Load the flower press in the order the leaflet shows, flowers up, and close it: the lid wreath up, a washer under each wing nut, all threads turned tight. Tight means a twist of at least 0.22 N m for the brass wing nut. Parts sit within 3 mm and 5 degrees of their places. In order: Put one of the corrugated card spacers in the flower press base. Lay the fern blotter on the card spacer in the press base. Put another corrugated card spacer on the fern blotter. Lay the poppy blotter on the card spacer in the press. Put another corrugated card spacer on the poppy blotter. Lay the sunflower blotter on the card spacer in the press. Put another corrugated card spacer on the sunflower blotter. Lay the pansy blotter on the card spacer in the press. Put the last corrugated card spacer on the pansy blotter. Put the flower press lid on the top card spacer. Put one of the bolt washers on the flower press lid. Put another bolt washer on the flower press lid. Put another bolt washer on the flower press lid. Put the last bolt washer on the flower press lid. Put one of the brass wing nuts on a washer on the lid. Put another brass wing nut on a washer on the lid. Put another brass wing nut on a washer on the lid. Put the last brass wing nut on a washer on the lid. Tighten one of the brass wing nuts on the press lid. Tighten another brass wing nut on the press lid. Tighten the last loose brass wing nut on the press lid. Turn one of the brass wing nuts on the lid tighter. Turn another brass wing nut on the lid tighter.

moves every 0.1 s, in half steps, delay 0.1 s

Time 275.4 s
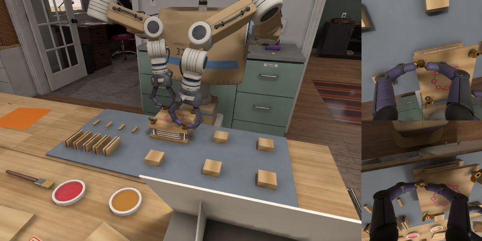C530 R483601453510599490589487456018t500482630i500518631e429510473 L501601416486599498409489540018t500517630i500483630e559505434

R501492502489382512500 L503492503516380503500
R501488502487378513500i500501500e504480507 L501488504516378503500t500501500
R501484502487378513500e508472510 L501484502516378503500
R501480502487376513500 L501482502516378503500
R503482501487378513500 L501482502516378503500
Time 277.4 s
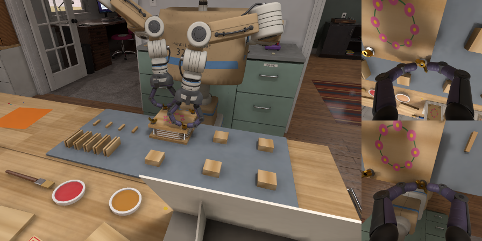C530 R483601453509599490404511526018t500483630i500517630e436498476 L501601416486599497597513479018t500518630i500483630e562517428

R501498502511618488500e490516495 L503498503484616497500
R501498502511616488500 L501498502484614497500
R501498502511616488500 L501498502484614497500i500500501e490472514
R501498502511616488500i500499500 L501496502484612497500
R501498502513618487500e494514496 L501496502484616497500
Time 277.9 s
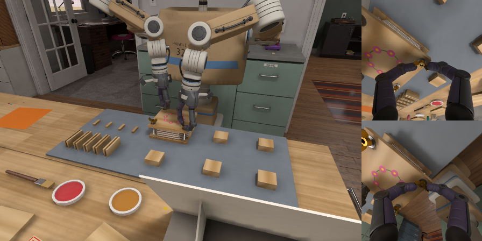C530 R483601453509599490478512597018t500483630i500518631e433502475 L501602416486599497529501404018t500518630i500483630e561511430

R501498502511614488500 L501498502484614497500t500499500
R501498502511616488500 L501496502484614497500
R501498502511614488500 L503496503484614497500
R501498502511614488500e495512497 L503498501484614497500e497496503
R501498502513616487500 L503498501484614497500e500502500
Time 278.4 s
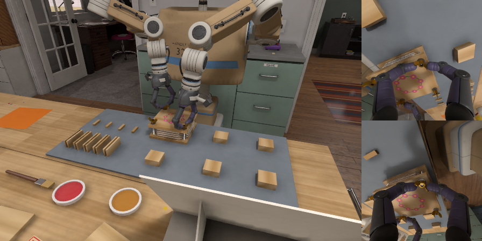C530 R483601453510599489575500566018t500483630i500518631e430506474 L501601416487599498431489428019t500518631i500483631e559505434

R503498501513614487500 L503498501484612497500i500500499e499506498
R503498501511616488500i500498499 L503498501484614497500t500499499e499506498
R503498501511618488500 L501498502484616497500
R501496502509590490500 L501496502487590498500e496500501
R501496502505546496500 L503496501494546500500t500499500
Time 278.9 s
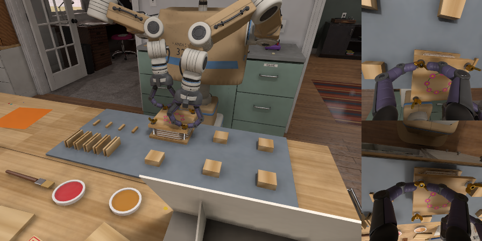C530 R483602453510599489597488477018t500482630i500517631e429509473 L501602416487599498402487514018t500518630i500483631e558504435

hold
Li500501500
Li500501500
R501498502497472503500 L501496502503472501500
R501498502494426506500 L501496502510426503500
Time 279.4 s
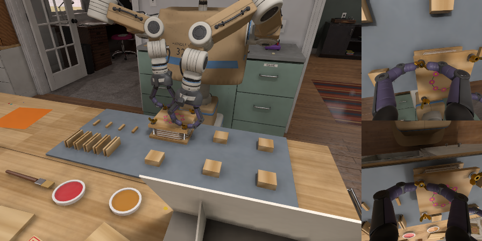C530 R483601453509599490591487460018t500482630i500517631e429510473 L501601416486599497406488532018t500518630i500483631e559504434

R501494502491392510500e502486506 L503496501514392504500
R501490502487380513500i500501500 L503494501518380502500t500501500
R503486501487380513500 L501488502518380502500
R503484501487380513500 L501482504516380503500
R501482502487378513500e507476508 L501482504516378503500e502514493
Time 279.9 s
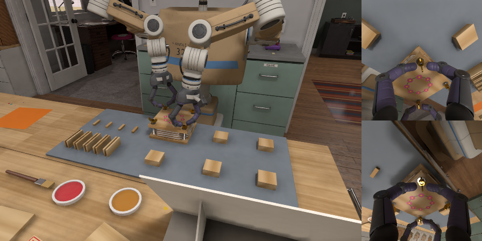C530 R483600453510599490584497555017t500483630i500517630e430506474 L501600416486599498423488437018t500518630i500483630e561510431

R501484502487378513500e508474510 L501484502516378503500e501514496
R501488502488378515500e509478508 L503488501516378503500
R501492502490380514500e508486504 L503494501516380503500
R503494501489376512500e508486504 L501496504518378504500e497516497
R503498501489378512500 L501498504518378504500e496508499
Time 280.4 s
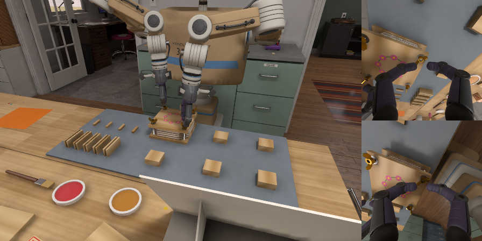C530 R483597453509599490487511599018t500483630i500517630e432500476 L501597416486599497523500403018t500518630i500483630e562514429

R501498504487380513500 L501498502516380503500e496502501
R499498503487378513500 L501498502516378503500e494502502
R501500502487380513500 L501500502516380503500e496508499
R501504502487378513500 L501504504516378505500e497508499
R501510502489378512500 L501510504516380505500e497510499
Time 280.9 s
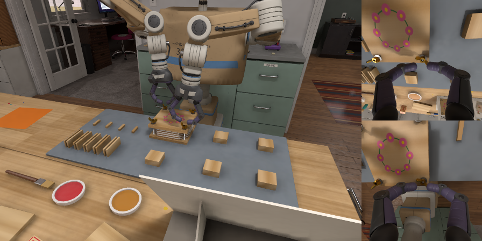C530 R483598453509599490406512531018t500483630i500517630e435496478 L501598416487599497597512478018t500518630i500483630e562515429

R501514502489378512500 L503514501516378505500e497518497
R501514502 L501514502e497516497
R501510502501522497500 L503510501497522499500e496500501
R501506502508590491500 L503506501489590498500
R501500502511614488500 L501500502484612497500
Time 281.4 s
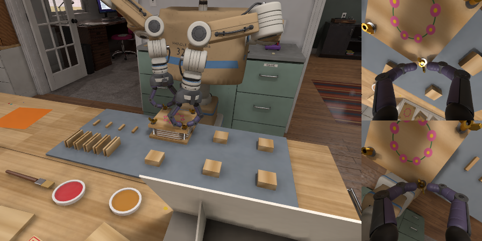C530 R483601453509599490401508488018t500483630i500517630e437497477 L502601416487599497597514521018t500518630i500483630e562517428

R503498501511614488500 L501498504484612497500
R501498502511614488500 L501496504484614497500
R501498502511616488500e492514496 L503496501484614497500
R501498502511618488500 L503496501484616497500
R501498502511616490500 L501498502484614497500t500499500
